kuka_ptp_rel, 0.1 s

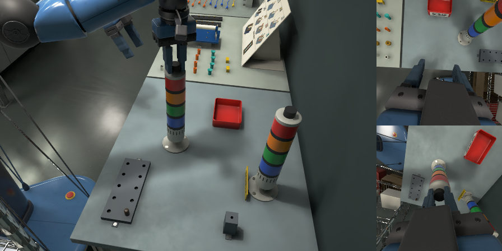R joints -26 50 59 0 -108 -92, 634 53 1116, 0 0 -100, 89 46 0, 25. L joints 6 -4 128 8 -96 -13, 478 229 1063, 47 -8 -88, -17 -98 0, 68. Torso joints 815. Base. Camera 715 -572 1503, -5 72 -69, 100 9 2

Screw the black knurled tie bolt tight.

R: PTP_REL {A1 -0.01, A2 0.02, A3 -0.04, A4 -0.02, A5 0.02, A6 11.01}
R: GRIP(0.0)
